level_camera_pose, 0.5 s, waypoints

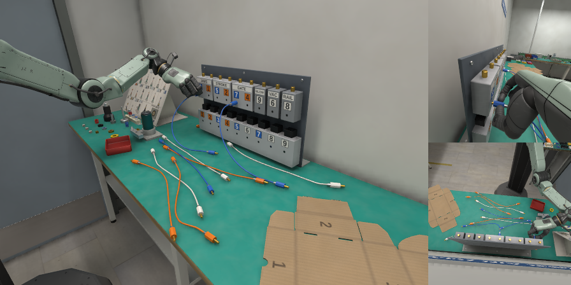R -85 266 1090, 52 84 15, 52 -18 -83, 1, tips 22 42 128, 26 69 130, 8 54 76, -14 51 67. Base. Camera 1194, -2 41 91, 100 5 0
R479566523552584515552482417001t500500500i500500500m500500500r500500500 B500500500

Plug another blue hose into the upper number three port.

R482566525552584515553483417000t504519490i503481488
